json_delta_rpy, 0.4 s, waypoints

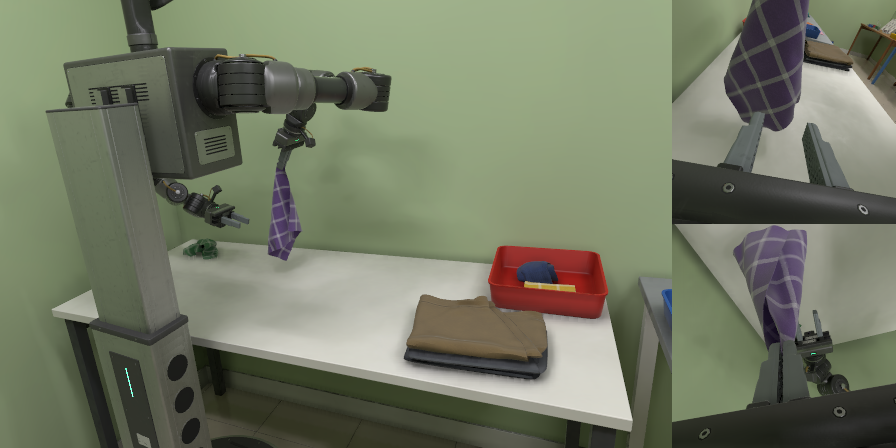R 488 -30 379, 4 49 -87, -100 3 -3, 2. L 455 147 177, 3 -96 -26, -100 -4 2, 40. Base. Camera -743 -928 636, 83 48 -30, 48 -87 -8

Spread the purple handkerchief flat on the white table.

{"right": {"position": {"x": -4.5, "y": -22.1, "z": 26.5}, "rotation": {"roll": -0.9, "pitch": 1.5, "yaw": 1.7}, "grip": 0.00}, "left": {"position": {"x": 6.3, "y": -13.2, "z": -0.8}, "rotation": {"roll": -5.0, "pitch": -1.0, "yaw": -2.0}}}
